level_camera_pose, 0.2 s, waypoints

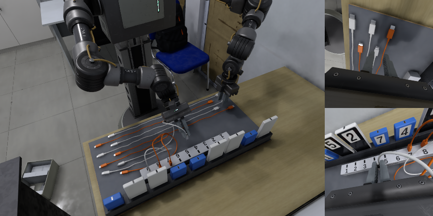R 65 669 464, 39 64 -67, -90 11 -42, 8. L 262 705 686, -6 100 -3, 43 0 -90, 25. Base. Camera 1529, -3 74 67, 100 5 0
R516667366539564433410511458008 L565676422494600497543500410025 B500500500

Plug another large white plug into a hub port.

R514671355532564430409501458000 L564681422499600500543500410025
